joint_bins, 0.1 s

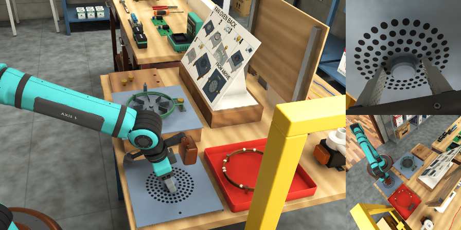R joints 45 -1 111 7 53 -20, 524 -431 879, 28 -15 -95, 47 88 0, 60. Camera 26 -944 1649, 57 58 -59, 73 -68 3

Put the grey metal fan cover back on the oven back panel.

128 128 128 129 129 126 47
